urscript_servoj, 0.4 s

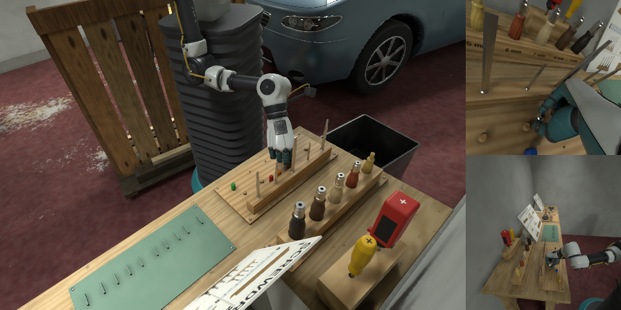R joints 5 9 89 -20 -70 64, 457 -364 20, 10 6 -99, 54 -84 0, 4, tips 15 33 124, 16 59 126, 6 43 74, -10 40 66, -22 39 59. Torso joints 432. Base. Camera 654 -923 598, -43 60 -68, 85 51 -9
servoj([0.0831, 0.1609, 1.5609, -0.3493, -1.2154, 1.1165])
rq_move(246)
set_thumb([0.015, 0.033, 0.124])
set_index([0.016, 0.059, 0.126])
set_middle([0.006, 0.043, 0.074])
set_ring([-0.010, 0.040, 0.066])
set_little([-0.022, 0.039, 0.059])
set_torso([0.432])
set_base([0.000, 0.000, 0.0000])

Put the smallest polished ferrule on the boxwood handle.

servoj([0.1171, 0.1710, 1.6904, -0.3220, -1.3677, 1.0555])
rq_move(255)
set_thumb([0.016, 0.041, 0.122])
set_index([0.017, 0.053, 0.124])
set_middle([0.006, 0.043, 0.068])
set_ring([-0.010, 0.040, 0.061])
set_little([-0.021, 0.040, 0.055])
